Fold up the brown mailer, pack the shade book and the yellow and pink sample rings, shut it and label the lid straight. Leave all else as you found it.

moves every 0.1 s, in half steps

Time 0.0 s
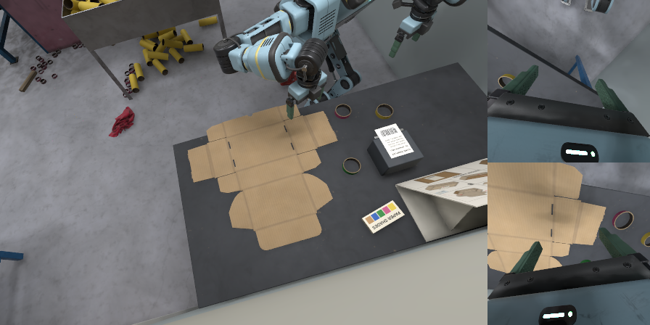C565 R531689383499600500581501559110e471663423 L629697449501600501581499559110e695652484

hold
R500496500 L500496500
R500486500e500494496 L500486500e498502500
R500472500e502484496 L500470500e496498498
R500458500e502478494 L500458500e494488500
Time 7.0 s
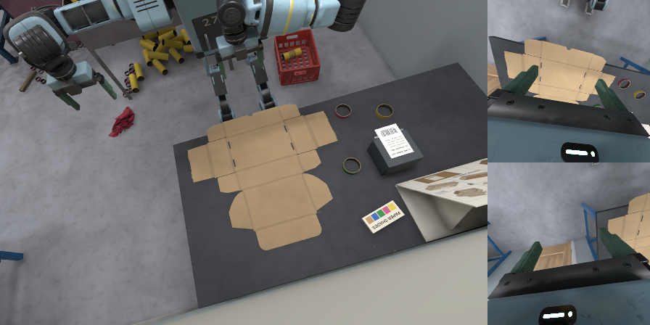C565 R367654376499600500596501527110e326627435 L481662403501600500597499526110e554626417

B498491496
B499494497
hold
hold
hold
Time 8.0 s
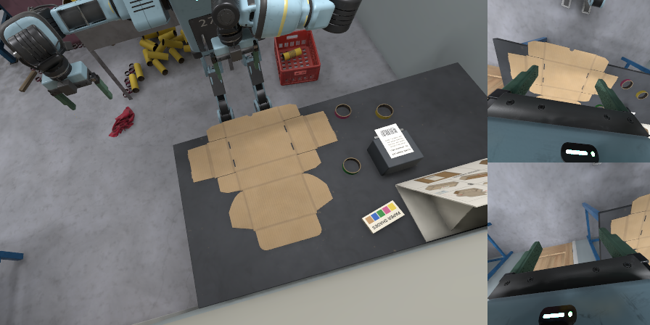C565 R364654377499600500597501526110e323627436 L479662403501600500597499525110e551626416

E585544
E609557
E616561
E605554
E575539
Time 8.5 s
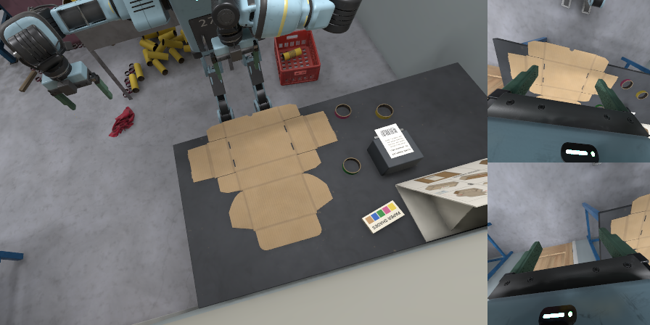C565 R364654377499600500597501526110e323627436 L479662403501600500597499525110e551626416

hold
hold
hold
hold
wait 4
L498500501501498502500
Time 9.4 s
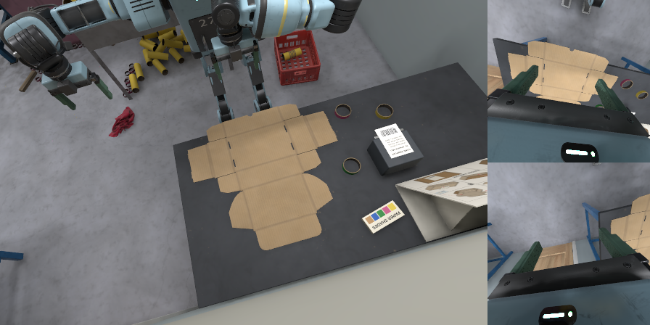C565 R364654377499600500597501526110e323627436 L479662403501600500597499525110e551626416

L494502507503498505500
L489502510506496508500e504502501
L484502514508492510500e506500502
L481500518511490513500e508502502
L475500522514488518500e511506505
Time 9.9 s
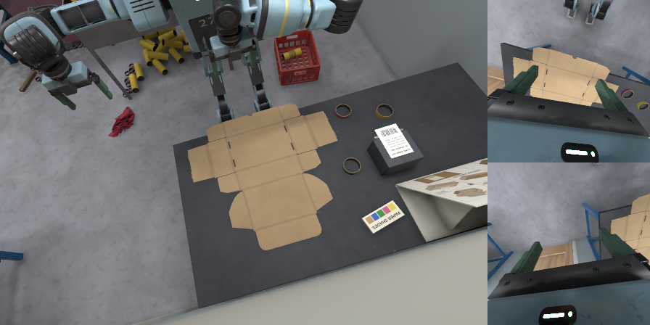C565 R364654377499600500597501526110e323627436 L475662406493600506595505531110e552626417

L473498526517484521500e513508505
L470494529521482524500e513508505
L465490532524480525500e515510504
L460482535528478528500e515510506
L457478536532474529500e517512507
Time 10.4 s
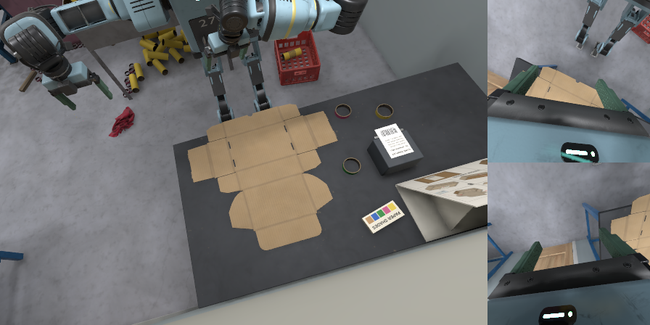C565 R364654377499600500597501526110e323627436 L466660414469592522585517549110e556629418

L457468536536470530500e518512509
L457462536542468530500e520514509
L456450532548466531500e520512509
L458444526552464530500e522518510
L462434519556462529500e524518512
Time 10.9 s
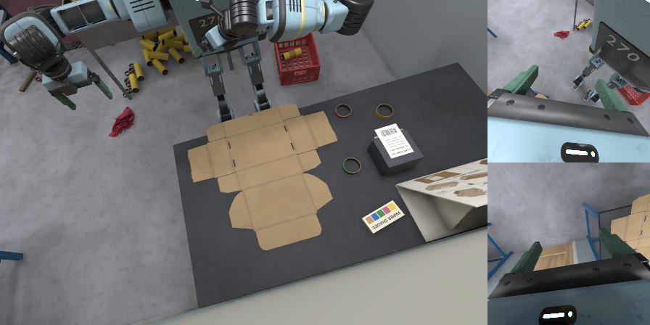C565 R364654377499600500597501526110e323627436 L454649423436566540560511579110e561632420

L466426510562460531500e525516515
L471420499569458530500e527518515
L477416486573458530500e525520515
L485414471577458529500e525520517
L495418455582460528500e524518519
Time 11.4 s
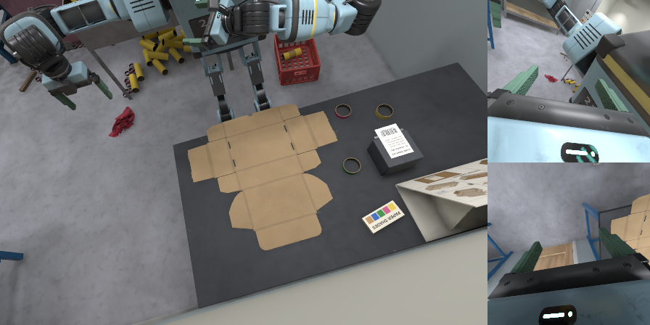C565 R364654377499600500597501526110e323627436 L447627421409519536528466590110e568636424

L504422439586460527500
L515432425590460526500
L526444416592460526500
L536460404594460527500
L545478398596462527500
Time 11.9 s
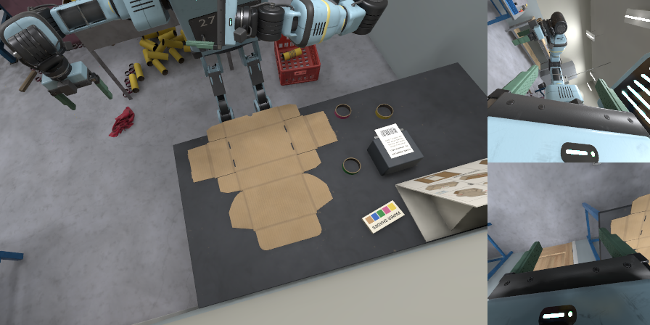C565 R364654377499600500597501526110e323627436 L452610400402481497516411542110e574640430

L555500394596464529500
L562520396596462529500
L569540402596462527500
L573560412596462527500e522514525
L579578421594460527500e521520524
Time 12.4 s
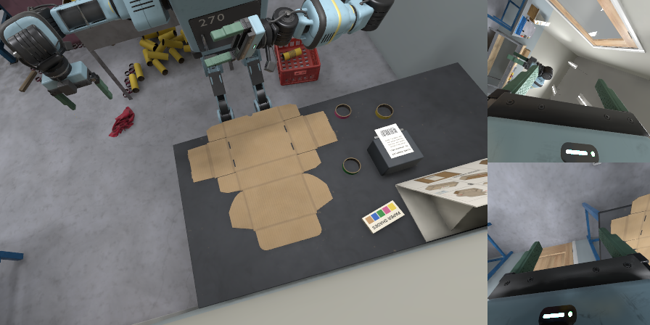C565 R364654377499600500597501526110e323627436 L469617374418484444540415466110e581644436

L580594438590460526500e521516524
L580604457587460525500
L581612474587458523500
L579614492584458520500
L576616510578458516500
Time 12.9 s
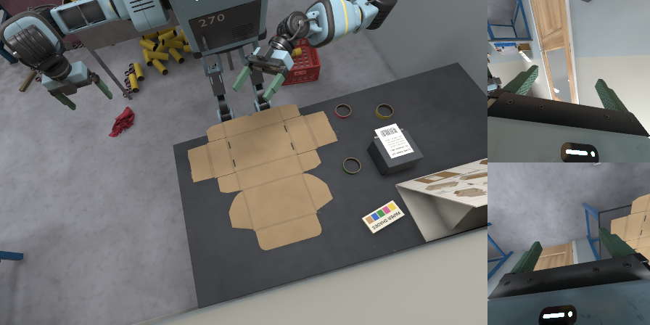C565 R364654377499600500597501526110e323627436 L491645364445527421574471439110e586648443

L576616526575458514500
L572608542572458511500e517500523
L566600555568460508500
L562590564563462504500
L558582571560464501500
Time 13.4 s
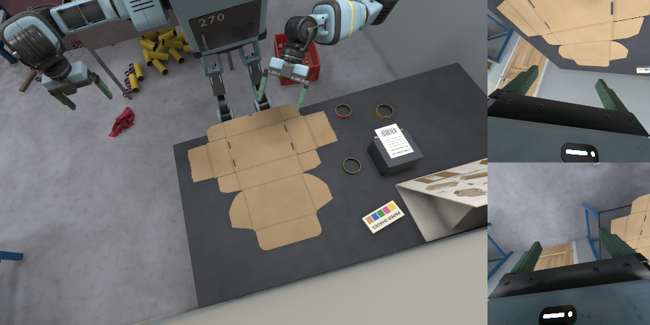C565 R364654377499600500597501526110e323627436 L510674376469571437594512468110e591649450

L555570574556466498500
L550560575551468495500
L548550577547470494500
L543538573543474493500
L537530570537478491500e505506512
